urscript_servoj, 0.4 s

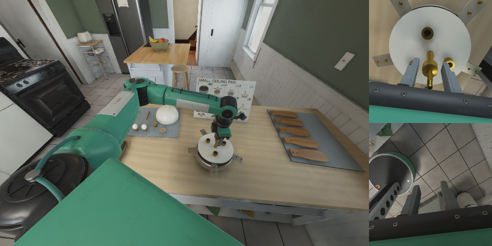R joints 92 122 -79 130 -83 100 10, 241 -564 301, 0 0 -100, -2 -100 0, 38. L joints 83 31 -91 105 83 -87 -163, 540 84 170, 0 0 -100, -85 -53 0, 42. Torso joints 744. Base. Head 30 45. Camera 124 39 677, 61 35 -71, 50 -87 0
servoj([1.6077, 2.1286, -1.3779, 2.2773, -1.4418, 1.7467, 0.1775]) # right
rq_move(167) # right
servoj([1.4534, 0.5363, -1.5955, 1.8393, 1.4473, -1.5133, -2.8445]) # left
rq_move(158) # left
set_torso([0.744])
set_base([0.000, 0.000, 0.0000])
set_head([0.5224, 0.7859])

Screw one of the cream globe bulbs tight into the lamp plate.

servoj([1.6072, 2.1299, -1.3821, 2.2784, -1.4446, 1.7428, 0.1766]) # right
servoj([1.4784, 0.5365, -1.5986, 1.8421, 1.4701, -1.5165, -2.8477]) # left
rq_move(159) # left
set_torso([0.745])
set_base([0.000, 0.000, -0.0001])
